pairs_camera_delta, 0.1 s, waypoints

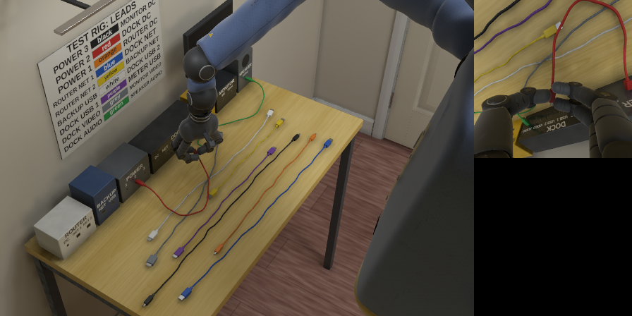R -119 -12 1867, -11 57 81, -91 28 -32, 1, tips 0 -15 159, 15 7 161, -15 12 161. Base. Camera 1370, 0 -72 -69

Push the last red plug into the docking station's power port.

position x=-21 y=+12 z=-5 rotation rx=+0.0 ry=-6.8 rz=-5.9 grip=-1 thumb thumb_x=+0 thumb_y=+7 thumb_z=-4 index index_x=+0 index_y=-7 index_z=-4 middle middle_x=+0 middle_y=-6 middle_z=-3 | base forward=+0 left=+0 turn_left=+0.0
